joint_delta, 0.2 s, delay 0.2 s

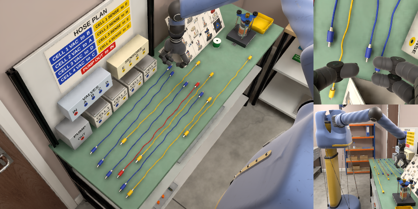R joints 97 43 -125 90 -60 5 118, 805 -381 81, -1 0 -100, 95 32 -1, 20, tips 0 -22 158, 15 21 160, -15 21 160. Torso joints 881. Base. Camera 115 464 1319, 39 -40 -83, -72 -70 0

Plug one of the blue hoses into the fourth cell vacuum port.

R489498505492505492495500t500500500i500500500m500500500 T502 B500500500
